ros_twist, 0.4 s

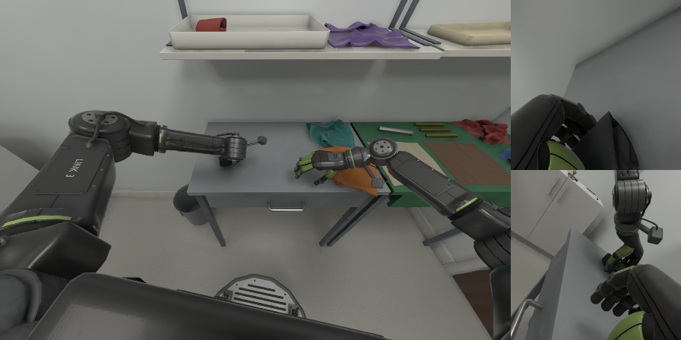R 484 -104 831, 1 37 -93, 0 93 37, 62, tips 15 8 124, 21 85 126, 4 85 125, -13 86 121, -28 88 109. L 575 203 792, 16 11 -98, -81 -56 -19, 56, tips 15 -10 125, 21 -81 126, 4 -81 126, -12 -81 121, -27 -83 111. Base. Head 10 50. Camera 99 13 1306, 63 11 -77, 17 -98 0

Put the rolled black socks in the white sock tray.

right_twist: {linear: {x: 0.000, y: 0.000, z: 0.000}, angular: {x: 0.00, y: 0.00, z: 0.00}}
right_gripper: {position: 0.062}
right_thumb: {thumb_x: 0.000, thumb_y: 0.000, thumb_z: 0.000}
right_index: {index_x: 0.000, index_y: 0.000, index_z: 0.000}
right_middle: {middle_x: 0.000, middle_y: 0.000, middle_z: 0.000}
right_ring: {ring_x: 0.000, ring_y: 0.000, ring_z: 0.000}
right_little: {little_x: 0.000, little_y: 0.000, little_z: 0.000}
left_twist: {linear: {x: 0.000, y: -0.002, z: 0.001}, angular: {x: 0.05, y: -0.09, z: 0.00}}
left_gripper: {position: 0.044}
left_thumb: {thumb_x: -0.001, thumb_y: -0.011, thumb_z: 0.000}
left_index: {index_x: 0.000, index_y: 0.014, index_z: 0.000}
left_middle: {middle_x: 0.000, middle_y: 0.010, middle_z: 0.000}
left_ring: {ring_x: 0.000, ring_y: 0.010, ring_z: 0.000}
left_little: {little_x: 0.000, little_y: -0.025, little_z: 0.000}
cmd_vel: {linear: {x: 0.000, y: 0.000}, angular: {z: 0.000}}
head: {pan: 0.00, tilt: 0.00}
